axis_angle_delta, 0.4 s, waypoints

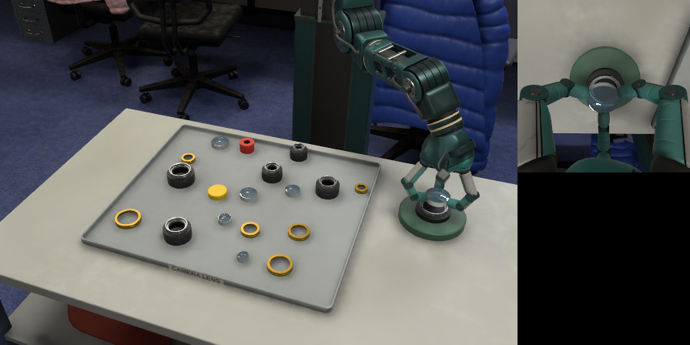R 462 339 53, 0 0 -100, -51 -86 0, 42, tips 0 -32 137, 26 15 137, -23 13 136. Base. Camera 1368 308 755, -75 -28 -60, -34 94 -1

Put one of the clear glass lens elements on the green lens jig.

position: 0.0 -0.1 -0.3; gripper: 2.7; thumb: 0.0 0.2 -0.1; index: -0.5 -0.1 -0.2; middle: 0.3 -0.2 -0.1
base: 0.0 0.0 0.0
